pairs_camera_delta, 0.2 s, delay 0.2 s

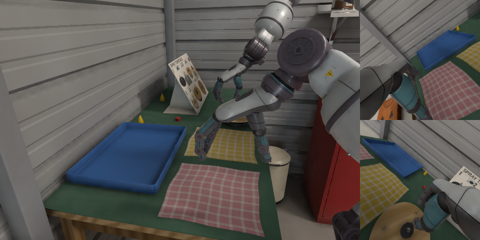R 226 -99 1141, 3 92 39, -100 2 3, 42, tips 22 27 153, 30 88 155, 6 91 154. L 126 77 565, 2 93 38, 97 6 -22, 119, tips 22 14 152, 30 -130 154, 6 -130 154. Base. Camera 1290, -3 -92 -38

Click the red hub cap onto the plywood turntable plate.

R: position x=-87 y=-2 z=+10 rotation rx=+0.1 ry=+7.4 rz=+2.7 grip=+1 thumb thumb_x=+0 thumb_y=-1 thumb_z=+0 index index_x=+0 index_y=+2 index_z=+0 middle middle_x=+0 middle_y=-2 middle_z=+0 | L: position x=+0 y=+1 z=+1 rotation rx=+0.0 ry=+0.1 rz=-0.2 | base forward=+0 left=+0 turn_left=+0.0
